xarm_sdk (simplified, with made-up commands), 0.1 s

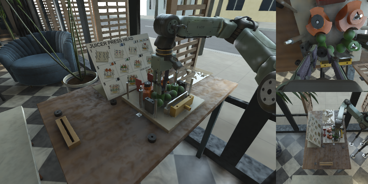R 589 72 116, 0 0 -100, -14 -99 0, 29. Base. Camera 273 478 422, 64 -55 -54, -66 -75 -1
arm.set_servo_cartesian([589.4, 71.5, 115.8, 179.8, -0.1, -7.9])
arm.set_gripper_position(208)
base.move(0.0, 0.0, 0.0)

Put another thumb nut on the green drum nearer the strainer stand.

arm.set_servo_cartesian([589.3, 71.3, 113.6, 179.7, 0.0, -7.9])
arm.set_gripper_position(143)
